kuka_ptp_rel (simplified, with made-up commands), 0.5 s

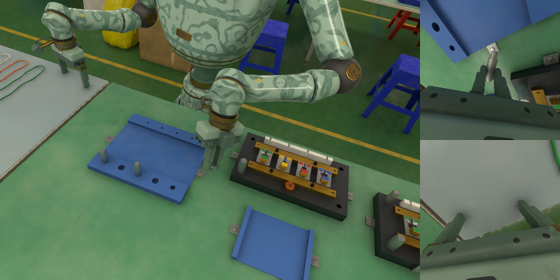R joints 6 -2 14 102 130 130 118, 359 -310 13, 0 0 -100, 0 -100 0, 110. L joints 11 47 -34 115 60 -100 -43, 384 305 63, 27 9 -96, -87 44 -20, 17. Torso joints 432. Base. Camera 794 529 644, -59 -35 -73, -60 80 11

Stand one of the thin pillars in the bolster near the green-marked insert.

L: PTP_REL {A1 -2.26, A2 -2.58, A3 -9.19, A4 4.93, A5 -24.84, A6 -0.74, A7 -0.61}
L: GRIP(0.0)
